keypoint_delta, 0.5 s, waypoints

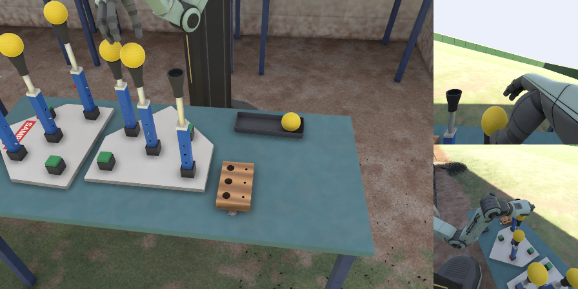R -279 509 970, 22 85 -48, -45 -35 -82, 89, tips 20 2 149, 31 110 150, 8 111 150, -13 48 79. Base. Camera 991, -2 71 71, 100 3 0

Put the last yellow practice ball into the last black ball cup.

R608527468482510538508518513t500500500i500500500m500500500r500500500 B500500500
